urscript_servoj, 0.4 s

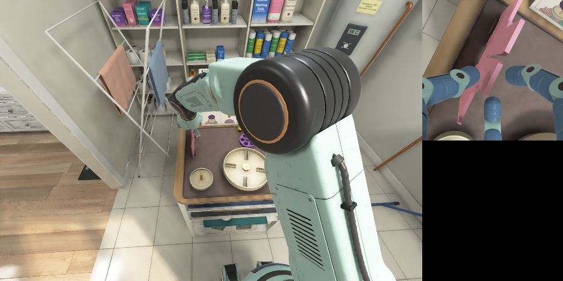R joints -29 29 91 -27 34 139, 566 259 1010, 42 0 -91, 0 -100 0, 30, tips 0 -23 146, 20 11 146, -20 11 146. Torso joints 286. Base. Camera 49 206 1533, 64 -4 -76, -6 -100 0
servoj([-0.5061, 0.5100, 1.5928, -0.4790, 0.5907, 2.4212])
rq_move(202)
set_thumb([0.000, -0.023, 0.146])
set_index([0.020, 0.011, 0.146])
set_middle([-0.020, 0.011, 0.146])
set_torso([0.286])
set_base([0.000, 0.000, 0.0000])

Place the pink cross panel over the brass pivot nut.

servoj([-0.5052, 0.5189, 1.5983, -0.4896, 0.5765, 2.4331])
rq_move(210)
set_thumb([0.000, -0.018, 0.146])
set_index([0.016, 0.009, 0.146])
set_middle([-0.017, 0.009, 0.146])
